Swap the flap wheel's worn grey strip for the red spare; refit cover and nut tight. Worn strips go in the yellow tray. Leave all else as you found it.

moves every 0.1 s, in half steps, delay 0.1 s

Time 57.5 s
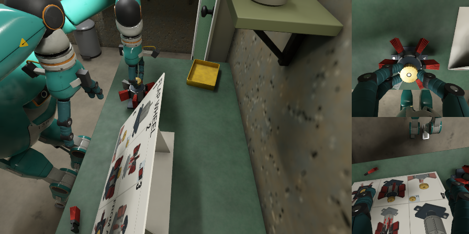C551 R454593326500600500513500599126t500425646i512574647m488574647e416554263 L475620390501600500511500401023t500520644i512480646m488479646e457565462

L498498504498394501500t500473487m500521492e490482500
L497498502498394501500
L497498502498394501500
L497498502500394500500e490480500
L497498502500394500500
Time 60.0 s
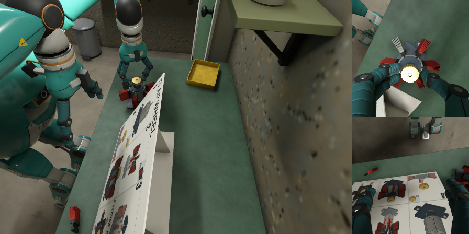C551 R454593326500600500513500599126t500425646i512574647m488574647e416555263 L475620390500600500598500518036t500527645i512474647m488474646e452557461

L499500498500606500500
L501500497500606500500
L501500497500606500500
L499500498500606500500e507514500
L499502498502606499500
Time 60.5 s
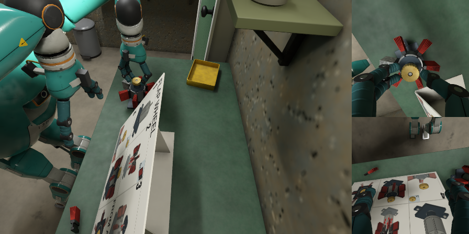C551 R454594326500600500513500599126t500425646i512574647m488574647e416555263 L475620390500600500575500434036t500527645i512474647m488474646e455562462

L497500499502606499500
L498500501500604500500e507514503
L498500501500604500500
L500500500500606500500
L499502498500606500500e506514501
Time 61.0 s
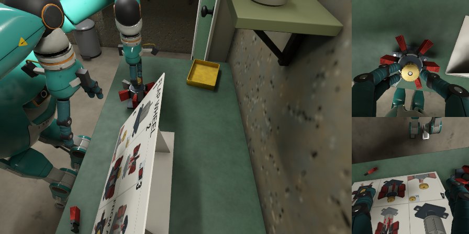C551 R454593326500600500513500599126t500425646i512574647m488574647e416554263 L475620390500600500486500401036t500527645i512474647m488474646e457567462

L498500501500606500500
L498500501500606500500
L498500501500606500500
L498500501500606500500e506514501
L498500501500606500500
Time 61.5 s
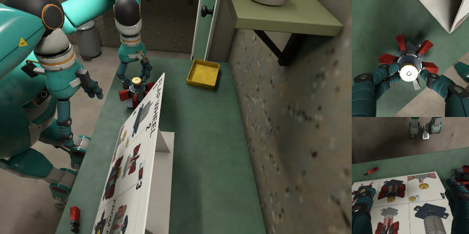C551 R454593326500600500513500599126t500425646i512574647m488574647e416554263 L474620390500600500409500458036t500527645i512474647m488474646e459571462

L501500502500604500500
L501502502500604500500e506516498
L501500502499606498500
L500500500499606498500t500497500i500504500m500504500e504514499
L501500502502606499500t500496500i500505500
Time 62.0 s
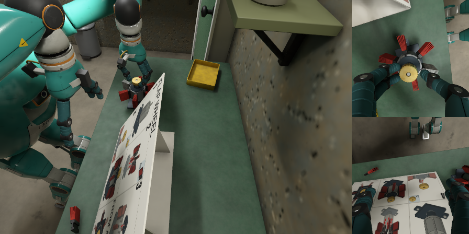C551 R454593326500600500513500599126t500425646i512574647m488574647e416555263 L474620390500600499416501553036t500527645i512474647m488474646e460575462

L501500502502598499500t500496500i500505500m500504500
L500500500500562500500t500496500i500501500m500499500
Lt500496500m500499500
Lt500496500i500499500
Lt500495499i500506499m500505499
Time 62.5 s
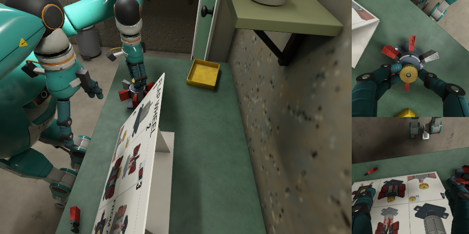C551 R454593326500600500513500599126t500425646i512574647m488574647e416555263 L474620391500600500449500586028t500521645i512476647m488475647e461578462

L500500500500492500500t500484494i500516495m500515496e497490499
L500500500500456500500t500473486i500525490m500524491e496486501
L500500500500416500500t500470484i500525489m500525490
L500498500500398500500i500525490m500525491
L500498500500394500500t500472485m500524491e493480500
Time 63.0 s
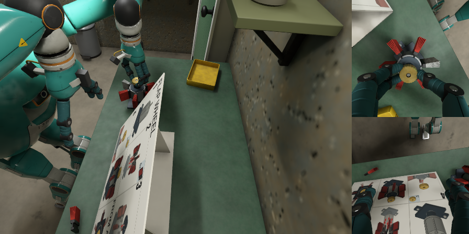C551 R454593326500600500513500599126t500425646i512574647m488574647e416554263 L474620390500600500413500550023t500519644i512479646m488478646e460575462

L500498500500394500500t500472486
L500498500498394501500i500524491
L501498502498394501500
L501498502500394500500e493480500
L501498502501392502500t500473487m500523492
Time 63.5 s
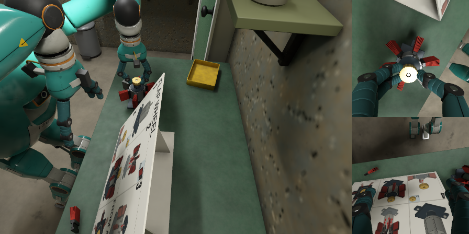C551 R454593326500600500513500599126t500425646i512574647m488574647e416555263 L474620390501600500411500454023t500519644i512479646m488478646e459571462

L499498503498394501500i500523491
L499498503498394501500m500522492e491482501
L499498503501394502500t500473487
L498498504501394502500
L498498504500394500500t500474487i500521491m500521492e489480502
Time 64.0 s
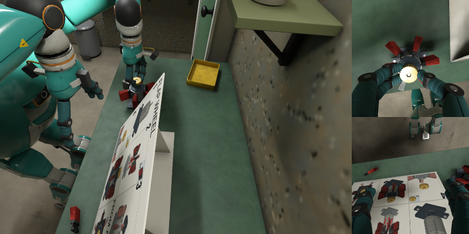C551 R454594326500600500513500599126t500425646i512574647m488574647e416555263 L475620389500600500490500400023t500520645i512480646m488479646e457567462

L498498504498394501500
L498498504498394501500t500474488i500521492m500520493
L497498502500394500500e490480500
L497498502500394500500
L497498502498394501500
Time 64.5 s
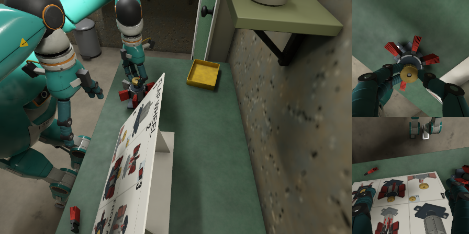C551 R454593326500600500513500599126t500425646i512574647m488574647e416555263 L476620390501600500578499438024t500520645i512480646m488479646e455562462

L497498502498394501500e490480500
L497498502501394502500
L496498501501394502500i500519493
L496498501498394501500m500519493
L496498501497394499500e486478497
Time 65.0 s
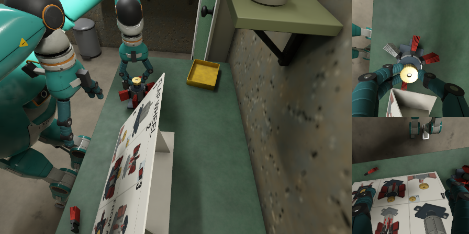C551 R454594326500600500513500599126t500425646i512574647m488574647e416554263 L475620390500600500595500532024t500520645i512480646m488479646e453557461

L496498501500394500500
L497498499500396500500t500480491i500515495m500515495
L497498499498396501500t500493498i500505499m500505499
L497498499498402501500t500501500i500499500m500499500e487478495
L497498499500438500500t500502500i500498500m500498500
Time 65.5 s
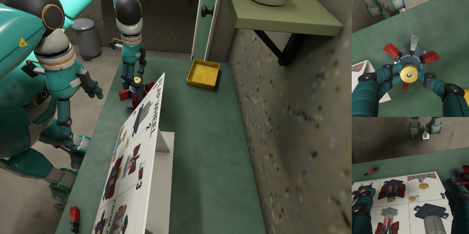C551 R454593326500600500513500599126t500425646i512574647m488574647e416555263 L475619391500600500527500596026t500522645i512479647m488478647e449552460

Lt500503500i500497500m500497500
L500500500500496500500t500503500i500496500m500497500
hold
Lt500502500m500499500
L500500500500508500500
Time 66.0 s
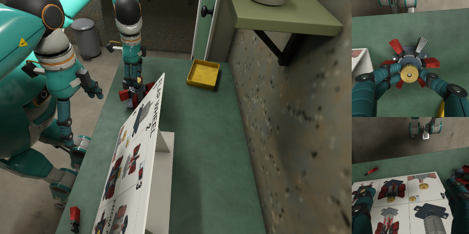C551 R454593326500600500513500599126t500425646i512574647m488574647e416555263 L475619390500600500517500599034t500526645i512475647m488474647e449551460

L500500500500546500500t500501500i500499500
L501500502500584500500t500501500
L503500501500602500500m500499500
L502500499502606499500e510516500
L501500497502606499500
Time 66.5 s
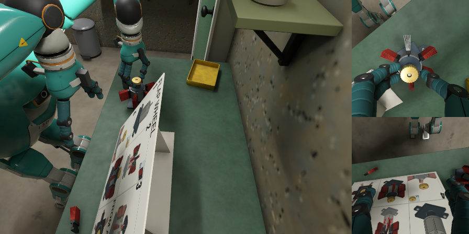C551 R454593326500600500513500599126t500425646i512574647m488574647e416555263 L475619391500600500578500562036t500527645i512474647m488474647e451555461

L501500497502606499500
L502500499500606500500
L500500500500606500500e508514502
L499500498500604500500
L499500498502604499500
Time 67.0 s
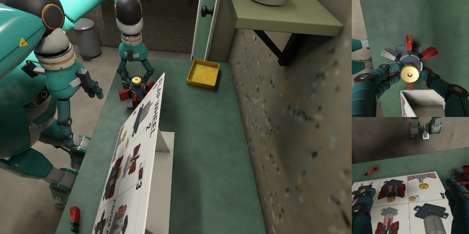C551 R454593326500600500513500599126t500425646i512574647m488574647e416554263 L475619390500600500591500459036t500527645i512474647m488473647e454560462

L499502498502606499500
L499502498500606500500e507514500
L497500499500606500500
L497498499500606500500
L498500501500606500500e506512498
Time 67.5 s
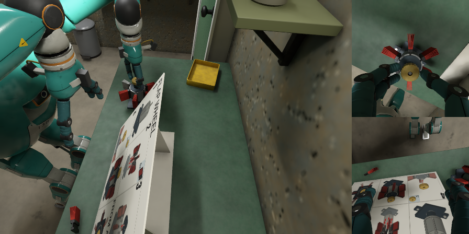C551 R454593326500600500513500599126t500425646i512574647m488574647e416555263 L475619390500600500525500403036t500527645i512474647m488473647e456565462

L500502500500606500500
L500500500502606499500
L498500501502606499500
L498500501500606500500e506514501
L498500501500606500500
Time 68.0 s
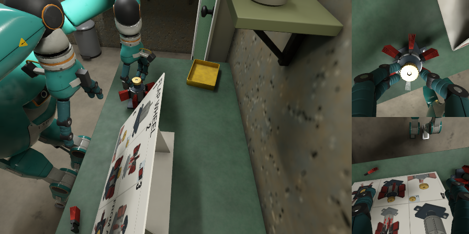C551 R454593326500600500513500599126t500425646i512574647m488574647e416555263 L474619390500600500432500427036t500527645i512474647m488473647e458569462

L498500501500604500500
L500502500500604500500e504512502
L501500502500606500500
L499500503500606500500
L499500503500606500500
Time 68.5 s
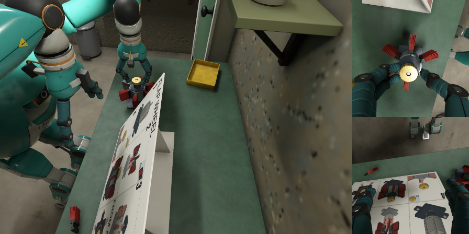C551 R454593326500600500513500599126t500425646i512574647m488574647e416555263 L474619390500600500401500517036t500527645i512474647m488473647e460573462

L501500502500606500500t500496500i500504500m500504500e506516498
L502500499500606500500t500495500i500505500m500505500
L500500500502598499500t500495500i500505500m500505500
L500500500500562500500t500495500i500499500m500502500
L498500501500522500500t500497499i500502499m500503499
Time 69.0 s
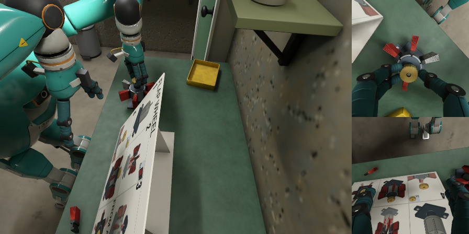C551 R454593326500600500513500599126t500425646i512574647m488574647e416555263 L475619391500600500449500586028t500522646i512477647m488477647e461578462

L498500501t500486495i500512496m500512496
Lt500475488i500522492m500522492
L500500500500492500500t500471485i500525490m500526489e497492502
L499500498500456500500t500474487i500522492m500523491e496486501
L499498498500416500500t500479491i500518494m500519493
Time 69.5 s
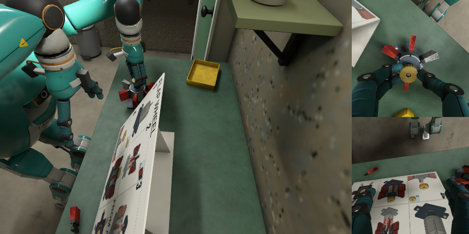C551 R454593326500600500513500599126t500425646i512574647m488574647e416555263 L474619391500600500432500573023t500519644i512479646m488478646e461576462

L499498498500398500500t500481492i500516495m500518494
L500498500500394500500e494484502
L500498500498394501500t500481492
L500500500498394501500t500480491i500517494e492482503
L500500500500394500500t500477490i500520493m500521493
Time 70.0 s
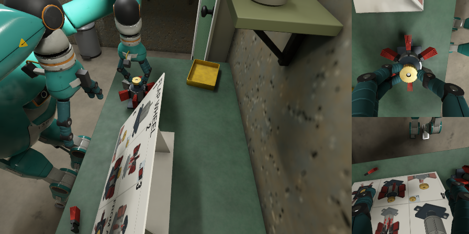C551 R454593326500600500513500599126t500425646i512574647m488574647e416555263 L474619390500600499402500483024t500519645i512479646m488478646e459572462

L498498501501394502500t500475488i500522492m500523492
L499498503501394502500t500474487i500523491m500524491e493482500
L499500503500394500500m500523491
L499500503500394500500i500522492
L499498503498394501500e491482501
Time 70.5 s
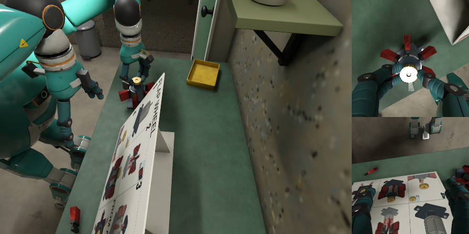C551 R454593326500600500513500599126t500425646i512574647m488574647e416555263 L475619390500600500452500412023t500519645i512479646m488479646e458568462

L499498503498394501500
L498498504500394500500t500475488i500520492m500521492
L498498504501394502500e492482498
L497500502499394503500
L497498502498394501500
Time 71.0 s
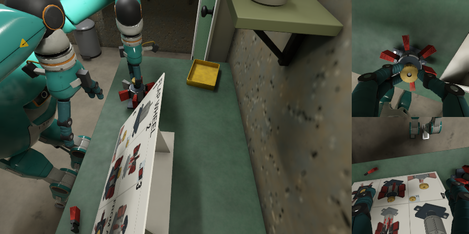C551 R454594326500600500513500599126t500425646i512574647m488574647e416555263 L475619390500600500548500412023t500520645i512480646m488479646e456564462

L497498502500394500500e490480500
L497498502500394500500
L497498502500396500500t500473487m500521492
L497498502498396501500e489480498
L496498501498394501500
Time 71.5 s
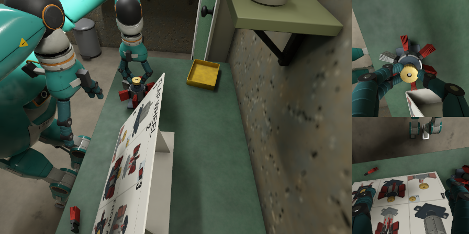C551 R454593326500600500513500599126t500425646i512574647m488574647e416555263 L475619390500600500600500492023t500520645i512480646m488479646e453559461

L496498501500394500500
L496498501500394500500
L496498501498394501500e488478496
L496498501498394501500t500479491i500515495m500516494
L497498499500394500500t500493498i500505499m500506499
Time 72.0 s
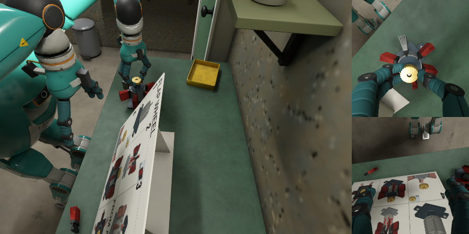C551 R454593326500600500513500599126t500425646i512574647m488574647e416554263 L475619391500600500560500580023t500520645i512480646m488479646e450554461

L497498499500402500500t500501500i500499500m500499500
L497498499500438500500t500502500i500498500m500498500
Lt500503500i500497500m500497500
L500500500t500503500i500497500m500497500
hold
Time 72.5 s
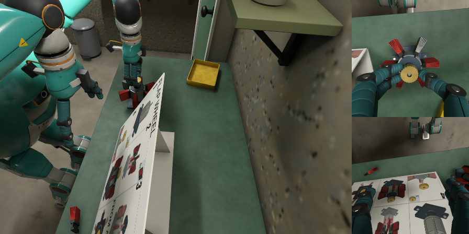C551 R454593326500600500513500599126t500425646i512574647m488574647e416555263 L475619391500600500517500598031t500524645i512477646m488476647e449552460

L500500500500506500500t500502500i500498500
L500500500500542500500t500502500i500498500e501504502
L501502502500580500500
L503502501500596500500
L502500499500600500500t500501500i500499500
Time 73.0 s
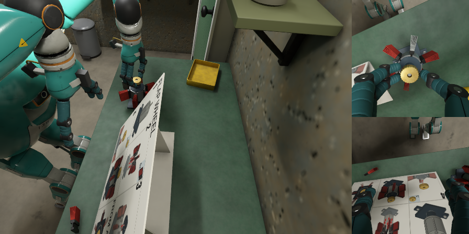C551 R454593326500600500513500599126t500425646i512574647m488574647e416555263 L475619391500600500562500578035t500527645i512474646m488474647e451554461

L501500497500600500500e509512499
L502500499502598499500
L499500498502600499500
L499500498500600500500
L500500500500600500500
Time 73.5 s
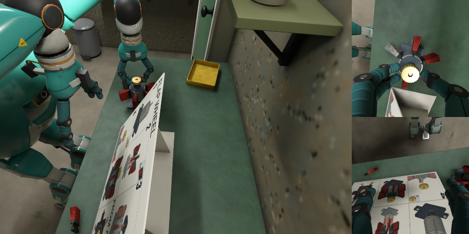C551 R454593326500600500513500599126t500425646i512574647m488574647e416555263 L475619390500600500599500487036t500527645i512474646m488474647e453559461

L500500500502600499500e507512500
L499500498502600499500
L499500498500600500500
L499502498500600500500e507514500
L500500500500598500500
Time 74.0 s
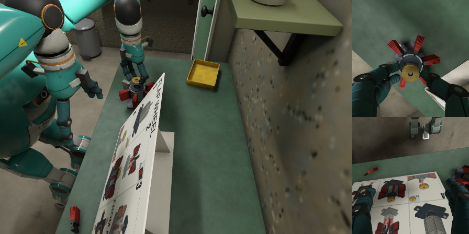C551 R454593326500600500513500599126t500425646i512574647m488574647e416555263 L475619390500600500555500417036t500527645i512474646m488474647e455563462

L497500499500600500500
L497500499500600500500
L500500500500600500500e506512498
L500500500502600499500
L498500501502600499500
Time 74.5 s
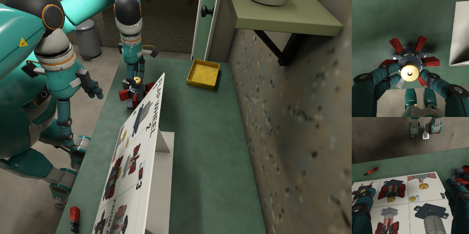C551 R454593326500600500513500599126t500425646i512574647m488574647e416555263 L475619390500600500465500406036t500527645i512474646m488474647e457567462

L498500501500600500500t500496500i500504500m500505500e506514501
L498500501500600500500i500505500
L498500501500592500500t500496500m500505500
L500500500500558500500t500496500i500500501m500506500
Lt500496501i500500499m500500499
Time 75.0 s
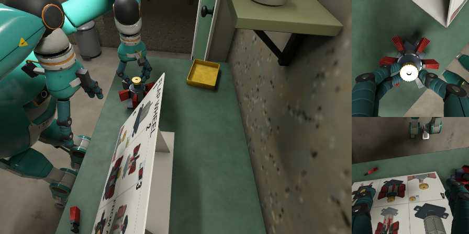C551 R454593326500600500513500599126t500425646i512574647m488574647e416555263 L474619390500600500408500461028t500523645i512476647m488479647e459571462

Lt500496500i500500499
Lt500495498i500506498m500506498
L500500500500492500500t500485493i500515496m500517495
L500500500500456500500t500480491i500519494m500521493e496490501
L501500497500416500500i500517495
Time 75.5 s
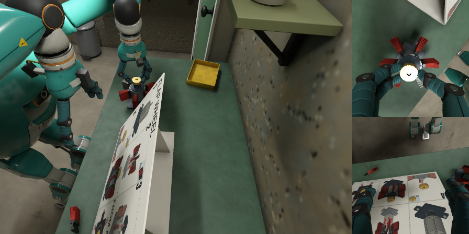C551 R454594326500600500513500599126t500425646i512574647m488574647e416555263 L474619390500600500419500442024t500520645i512478646m488480646e459571462

L501498497500396500500m500518494e492478498
L502500499498392501500
L502500499498392501500t500481492i500515495m500517494
L502498499500392500500
L501500502500392500500e491478497
